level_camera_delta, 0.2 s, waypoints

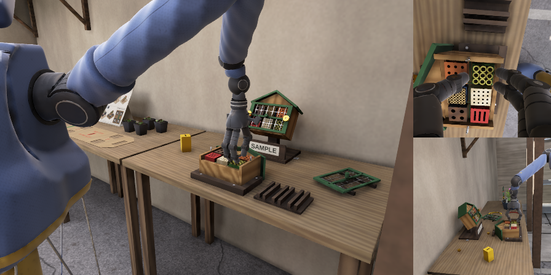R 117 354 969, 2 100 1, -63 2 -78, 49, tips 0 -37 177, 15 35 178, -15 35 178. Base. Camera 480, 0 28 96, 100 1 0

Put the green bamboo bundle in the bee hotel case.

R513474500502496494512t500491500i500509500m500509500 B500500500
